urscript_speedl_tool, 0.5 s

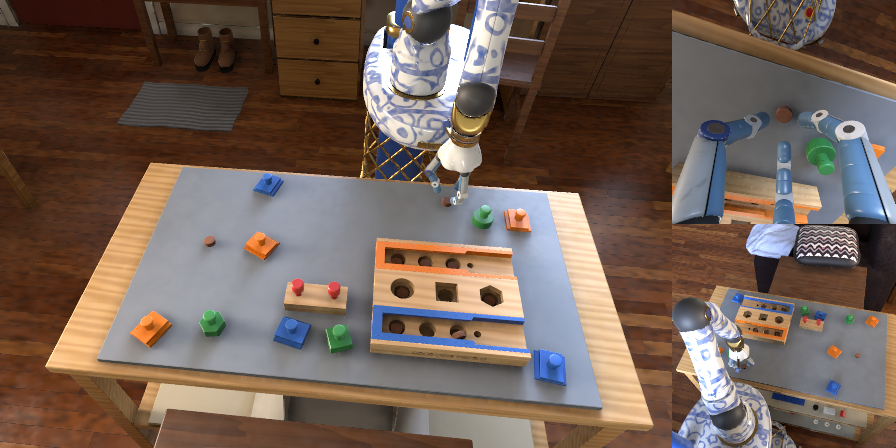R 267 784 780, 0 100 0, 94 0 -33, 37, tips 0 -27 146, 23 13 146, -23 13 146. Base. Camera 843, 0 76 65, 100 -1 0

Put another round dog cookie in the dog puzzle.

speedl(in_tool([0.003, -0.002, 0.055, 0.00, 0.00, 0.00]), a=5)
rq_move(198)
set_thumb([0.000, 0.010, 0.001])
set_index([-0.006, -0.004, 0.001])
set_middle([0.006, -0.003, 0.001])
set_base([0.000, 0.000, 0.000])
